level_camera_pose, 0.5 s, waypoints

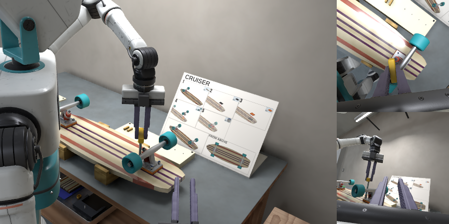R 90 558 708, 0 -37 93, 100 0 0, 30. L -42 559 948, 0 100 0, 100 0 10, 17. Base. Camera 748, 4 44 90, 100 -8 0
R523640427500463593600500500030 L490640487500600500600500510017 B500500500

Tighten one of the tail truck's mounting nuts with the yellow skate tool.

R523640427500462593600500500030 L490640487500600500561500421000
